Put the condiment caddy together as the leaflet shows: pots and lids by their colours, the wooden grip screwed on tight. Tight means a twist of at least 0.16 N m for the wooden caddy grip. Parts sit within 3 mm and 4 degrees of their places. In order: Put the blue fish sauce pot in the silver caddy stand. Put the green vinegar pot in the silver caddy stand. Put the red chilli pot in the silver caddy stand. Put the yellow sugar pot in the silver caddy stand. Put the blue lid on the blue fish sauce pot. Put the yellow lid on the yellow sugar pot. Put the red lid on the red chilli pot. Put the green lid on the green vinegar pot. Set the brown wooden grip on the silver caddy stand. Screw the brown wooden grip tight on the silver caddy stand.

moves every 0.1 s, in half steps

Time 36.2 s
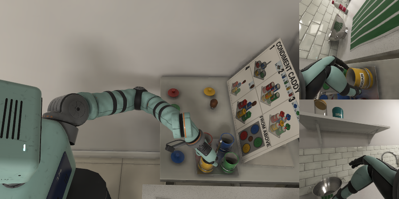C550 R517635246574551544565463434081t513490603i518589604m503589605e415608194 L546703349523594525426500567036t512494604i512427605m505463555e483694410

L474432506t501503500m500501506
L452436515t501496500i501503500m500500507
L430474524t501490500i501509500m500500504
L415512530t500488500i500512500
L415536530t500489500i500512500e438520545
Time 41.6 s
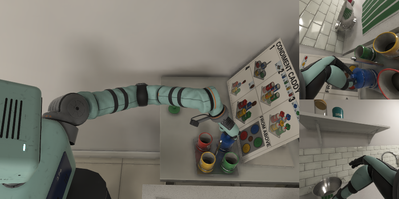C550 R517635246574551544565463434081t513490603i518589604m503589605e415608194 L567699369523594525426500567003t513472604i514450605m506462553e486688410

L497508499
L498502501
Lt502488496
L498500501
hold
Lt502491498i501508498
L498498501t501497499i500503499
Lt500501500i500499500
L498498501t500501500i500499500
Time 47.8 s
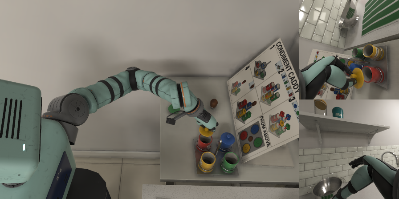C550 R517635246574551544565463434081t513490603i518589604m503589605e415608194 L546689369518594530415499553003t513471604i513449605m506463553e480680422

L502500398e559506437
L500516409e545514441
L499528440
L498532473
L497520493
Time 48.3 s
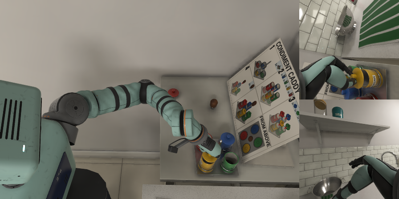C550 R517635246574551544565463434081t513490603i518589604m503589605e415608194 L547695349518594530415499553003t513471604i513449605m506463553e490683409

hold
hold
hold
hold
hold
L499498503
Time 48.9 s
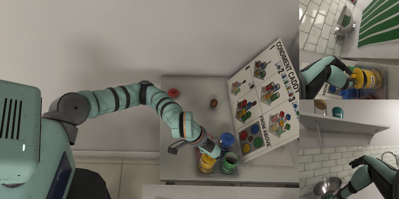C550 R517635246574551544565463434081t513490603i518589604m503589605e415608194 L547695349518594530415500553003t513471604i513449605m506463553e490684409

L497498503
hold
hold
hold
L496500502
L496504502
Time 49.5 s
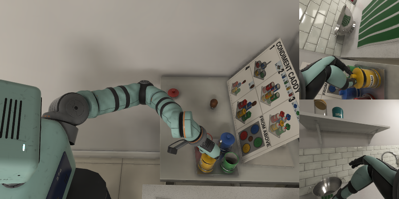C550 R517635246574551544565463434081t513490603i518589604m503589605e415608194 L546696349518594530415500553003t513471604i513449605m506463553e489684409

L496508502
L496510502
L496510502
L498510501
hold
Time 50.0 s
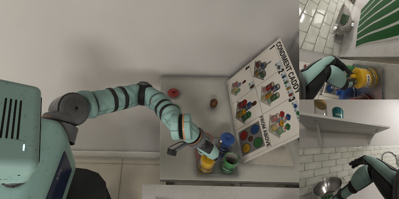C550 R517635246574551544565463434081t513490603i518589604m503589605e415608194 L546699350518594530415500553003t513471604i513450605m506463553e488686410

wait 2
Lt501492498i501508498
L498496501t500497499i500503499
Lt500501500i500499500
L498492501t500501500i500499500
L496468502t500502500i500498500
L495446509t500502500i500498500
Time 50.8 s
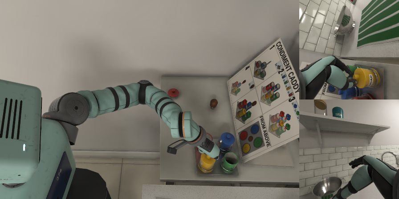C550 R517635246574551544565463434081t513490603i518589604m503589605e415608194 L546695350518594530415500553006t513474604i513447605m506463553e489684410

L487456542t500503500i500497500m500500502
L475476577t500503500m500500503e455490559
L470494596498500501500m500501506e435502568
L468506602i500499500m499501506e422504568
L470510601t500501500m500501504e417504562
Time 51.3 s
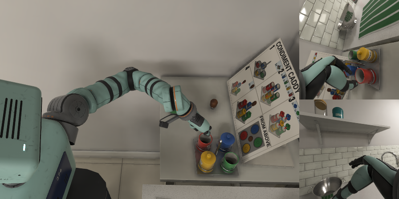C550 R517635246574551544565463434081t513490603i518589604m503589605e415608194 L540692372518594528416500554010t513477604i513444605m505464559e476681425

L470512601m500501503e414504554
L470512601m500500502e413504546
L469510599e416508537
L469510599e419516524
L470512601m500499501e424522516
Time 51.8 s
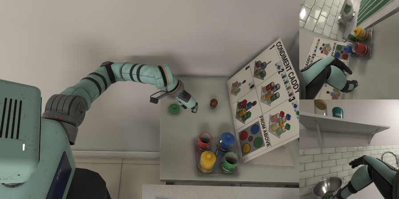C550 R517635246574551544565463434081t513490603i518589604m503589605e415608194 L532695400519594528416501554010t512477604i513444605m505464562e452684437

L470512601501498502500e431522511
L470512601e439524505
L470510601501500502500e446524500
L470512601e454522497
L469516599e461522494
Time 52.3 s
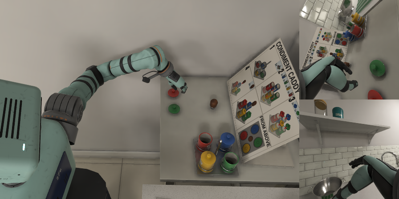C550 R517635246574551544565463434081t513490603i518589604m503589605e415608194 L525699427518594528416500554011t512477604i513444605m506463562e436690438

L472520589500498500500
L481532560
L490540528
L495526509
hold
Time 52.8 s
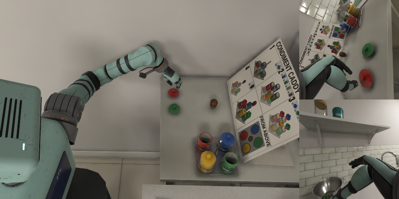C550 R517635246574551544565463434081t513490603i518589604m503589605e415608194 L522707439518595527416501553011t512477604i513444605m506463562e431696435

hold
L497498499
L497500499
L497514499
L497528499
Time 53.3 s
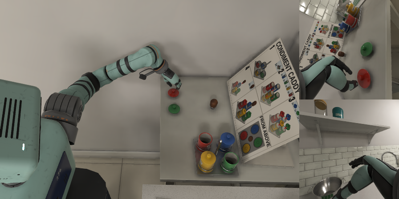C550 R517635246574551544565463434081t513490603i518589604m503589605e415608194 L522709439518594528415500553011t512477604i513444605m506463562e430697435

L497532499
L497526499t500498500i499502500e498522486
L497514499t500496500i500504500e503516490
L497504499t500496500i500505500
L497500499t500496500i500505500
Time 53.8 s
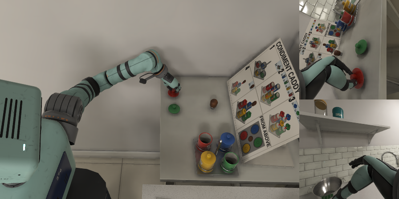C550 R517635246574551544565463434081t513490603i518589604m503589605e415608194 L521715439518594528415500553006t513474604i513448605m506463562e430702432

Lt500496500i500505500
Lt501500500i500501500
L498492496t501496499i501505498m500500499
L505472485t501491497i502510496m500500497
L511452468t501488496i502512496
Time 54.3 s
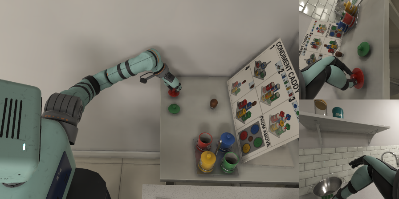C550 R517635246574551544565463434081t513490603i518589604m503589605e415608194 L522711436518594528415500553003t513473604i513450605m506463561e430700433

L519450440i502510496m500500497
L528456415t501488496i502511496m500500497e541474511
L534464404e552476505
L534468404m500500497e557474503
L534468404e563472500
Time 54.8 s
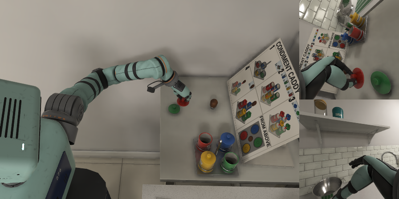C550 R517635246574551544565463434081t513490603i518589604m503589605e415608194 L531702413517594528415500553003t513472604i514450605m506463556e441692436

L534470404e570472497
L534470402m500500498e576472491
L534470404e579474483
L534468402e584476472
L534468402m500499498e586482463
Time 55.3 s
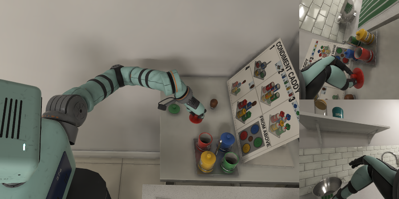C550 R517635246574551544565463434081t513490603i518589604m503589605e415608194 L540694387517594528415499553003t513472604i514450605m506463554e462684432

L534474404e585488455
L531484412e577496449
L521504435
L512520461
L502516484
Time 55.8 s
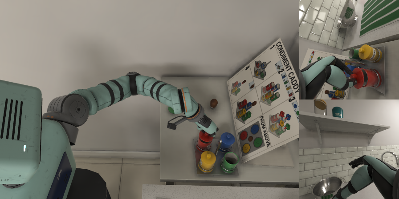C550 R517635246574551544565463434081t513490603i518589604m503589605e415608194 L547695369517594528415500553003t513472604i514450605m506462553e478684422

L498504496
hold
hold
L498500501
L498504501
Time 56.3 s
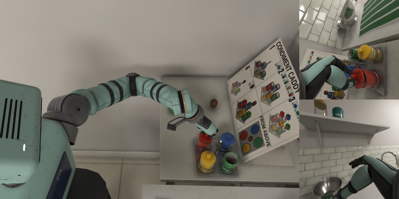C550 R517635246574551544565463434081t513490603i518589604m503589605e415608194 L547696369518594528415500553003t513472604i514450605m506462553e478685421

L498508501
L496510502
L496510502
L497510499
hold
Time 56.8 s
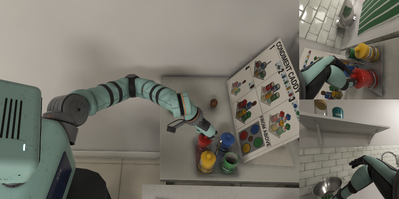C550 R517635246574551544565463434081t513490603i518589604m503589605e415608194 L547699369518594528415500553003t513472604i514450605m506462553e477688421

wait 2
L498498501t502491498i501508498
L498496501t501497499i500503499
Lt500501500i500499500
L498492501t500501500
L498470501t500502500i500498500
L494450507t500502500i500498500
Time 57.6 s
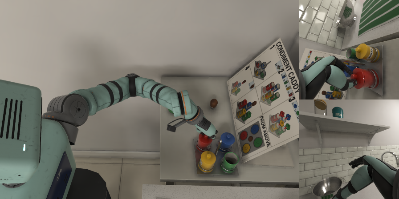C550 R517635246574551544565463434081t513490603i518589604m503589605e415608194 L547697370518594528415500553006t513474604i514448605m506462553e477686422

L479458532t500503500i500497500m500500501e486476523
L462480561i499497500m500501504e452488541
L453500580m500502506e427498549
L449512586t500501500i499498500m500501506e415504545
L449518586m500502504e412512538
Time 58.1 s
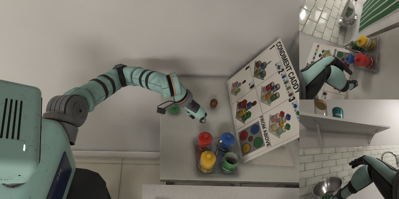C550 R517635246574551544565463434081t513490603i518589604m503589605e415608194 L538693386518594527416501554010t513477604i513444605m506464558e463683433

L450518583m500501503e413516529
L450518583m500500502e413522520
L450520583e418528510
L451524582e425534500
L457528574m499499501e435534494
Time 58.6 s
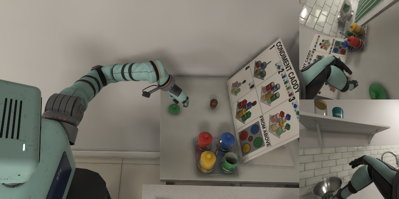C550 R517635246574551544565463434081t513490603i518589604m503589605e415608194 L525699408518595527416501554010t513477604i513444605m506464561e439691437

L470536549e454534488
L486540523503498501500e474532485
L494524507
hold
hold
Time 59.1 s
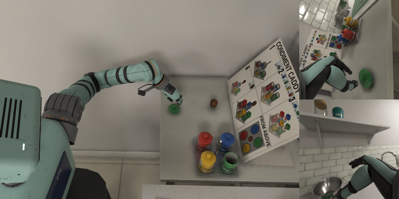C550 R517635246574551544565463434081t513490603i518589604m503589605e415608194 L521707415518594528415500553011t513477604i513444605m505464562e432697435

L497498499
L497500499
L497514499
L497528499
L498532501
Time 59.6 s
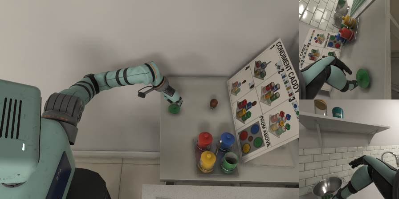C550 R517635246574551544565463434081t513490603i518589604m503589605e415608194 L521710415518594528415500553011t513477604i513444605m505464562e431699433

L498528501t500498500i500503500
L497516499t500496500i500505500
L497504499t500496500
Lt500496500i500505500
Lt500496500i501505500
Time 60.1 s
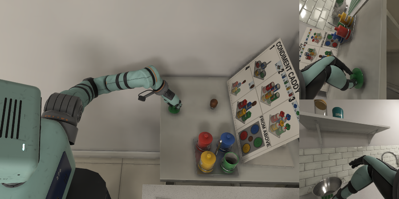C550 R517635246574551544565463434081t513490603i518589604m503589605e415608194 L521715415518594528415500553005t513473604i513448606m505464562e430702432

Lt500496500i500501500
L499492498t501497499i501505498
L503466492t501492497i501509496m500500498e517484510
L511438480t501489496i502513495e534464521
L526430457t501488496i502511496m500500497e557450524
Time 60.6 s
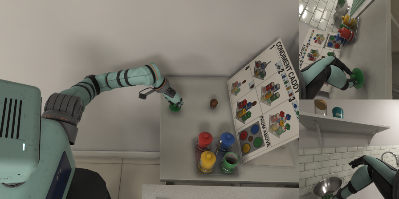C550 R517635246574551544565463434081t513490603i518589604m503589605e415608194 L522708413518594528415500553003t513473604i513450605m505463561e434698434

L543434435e578444518
L553444422m500500497e591448506
L555452417e595452494
L556456415e598460482
L557456416m500500497e600466470
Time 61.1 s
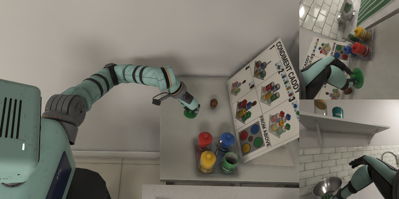C550 R517635246574551544565463434081t513490603i518589604m503589605e415608195 L536694393517594529415499553003t513472604i514450605m505463557e458684434

L557456416499502498500e600474459
L556456415e597478447
L555456413m501500498e594480438
L555456413e588480430
L557456412e583480423
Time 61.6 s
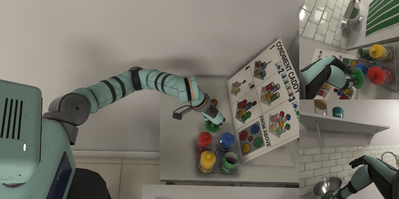C550 R517635246574551544565463434081t513490603i518589604m503589605e415608194 L552683370517594529415499553003t513472604i514450605m506463554e484676419

L558458414m500499499e575480418
L556476415e563488416
L549500419e548502422
L530544447
L512580476
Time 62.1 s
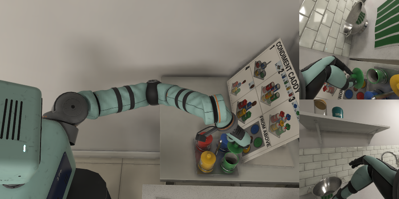C550 R517635246574551544565463434081t513490603i518589604m503589605e415608194 L566683350517594529415499553003t513472604i514450605m506462553e498675400

L502576495
L498556501
L496530502
hold
hold
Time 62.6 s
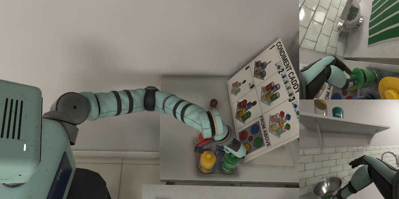C550 R517635246574551544565463434081t513490603i518589604m503589605e415608194 L566696349518594528415500553003t513472604i514450605m506462553e495683401

hold
L498500501
L498504501
L498508501
L498510501
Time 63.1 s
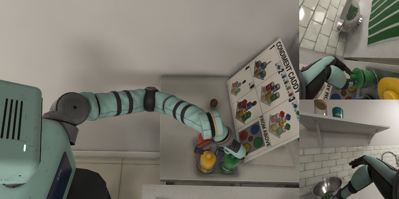C550 R517635246574551544565463434081t513490603i518589604m503589605e415608194 L566697349518594528415500553003t513472604i514450605m506462553e495684401

L498510501
L498508501
L498504501
hold
hold
Lt501494498i501505498
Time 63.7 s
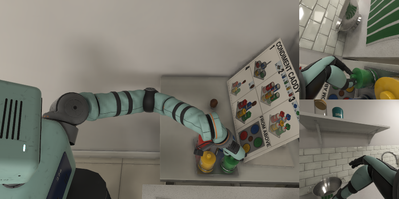C550 R517635246574551544565463434081t513490603i518589604m503589605e415608194 L567699349518594528415500553004t513472604i514450605m506462553e494685401

L498496501t501500500i500501500
Lt500501500i500499500
L496492502t500502500i500499500
L497472510496494502500t500502500i500498500
L498448520494488502500t500502500i500497500
L496434543492486501500t500502500m500500501
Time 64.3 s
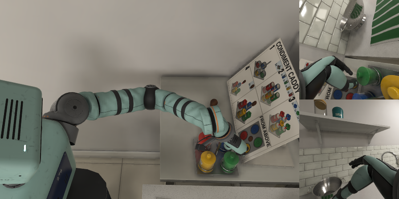C550 R517635246574551544565463434081t513490603i518589604m503589605e415608194 L566692352515595526413501549008t513475604i514447605m506462553e495682402

L495432562490484502500t500502500m500501504
L495440573490482502500i499498500m500502506
L494452571490480502500m500501506
L497482555493482503500m500500502
L498508533493486503500m500500502e489510509
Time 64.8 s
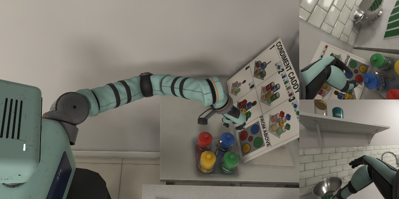C550 R517635246574551544565463434081t513490603i518589604m503589605e415608194 L566682369509598520406502533010t513477604i513444605m506464559e492675411

L497510514m499500502
hold
Lm500500502
hold
Lt500501500
Lt500504501i500495501m500500504
Lt499514502i501485502m499496518
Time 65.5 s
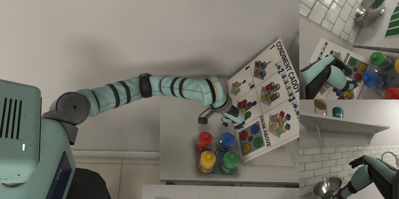C550 R517635246574551544565463434081t513490603i518589604m503589605e415608194 L566683370508598519405502532012t513478604i513443605m506464563e491676411

Lt500525501i503475501m498479536
Lt500528498i507474498m499459537
Lt500521497i505482497m500451524
Li504491497m502468507
Lm502482501
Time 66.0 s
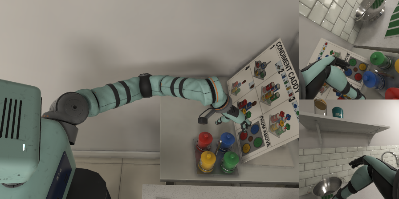C550 R517635246574551544565463434081t513490603i518589604m503589605e415608194 L566683370508598519405502532080t512509604i519413605m504417605e491676411

hold
Lm500496500
L497500514498496501500t500496501i501504500m500507500
L496506543496492500500t500490501i501509500m500512500
L496514569494488500500t500487501i500509500m500512500
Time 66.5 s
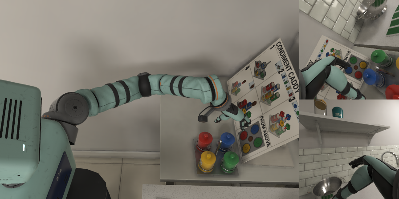C550 R517635246574551544565463434081t513490603i518589604m503589605e415608194 L566684374508598517404503529075t512506604i520419607m505417606e489677414

L493518585492484501500t500487500m500511500
L493520594490482502500t500489500i500507499m500512500
L493520595491482504500t500490500i500509500m500507500
L495520593491482504500t500495500i500508500m500505500e469510525
L495520593490482502500t500496500i500504500m500503500e470510523
